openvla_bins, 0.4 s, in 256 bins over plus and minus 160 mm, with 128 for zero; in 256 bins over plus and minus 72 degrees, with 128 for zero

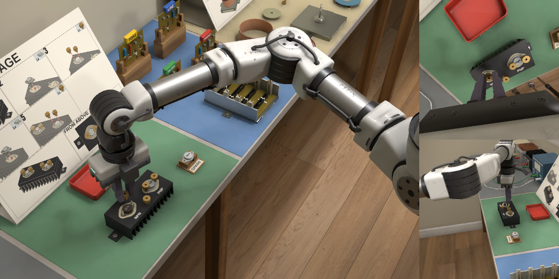R -175 110 1167, -1 71 71, 78 -44 45, 15. Base. Camera 984, 1 -71 -71

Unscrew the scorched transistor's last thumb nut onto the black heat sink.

131 121 150 127 174 174 0 128 128 128
